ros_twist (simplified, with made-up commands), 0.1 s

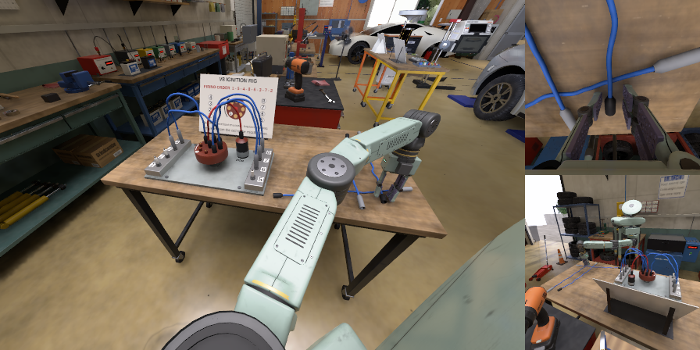R 403 -628 882, -14 14 -98, -70 -72 0, 33. Base. Head -29 41. Camera 230 -40 1350, 66 -36 -66, -48 -88 0

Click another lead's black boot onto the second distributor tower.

twist: {linear: {x: 0.000, y: 0.000, z: 0.000}, angular: {x: -0.02, y: 0.00, z: 0.08}}
gripper: {position: 0.000}
cmd_vel: {linear: {x: 0.000, y: 0.000}, angular: {z: 0.00}}
head: {pan: 0.00, tilt: 0.00}
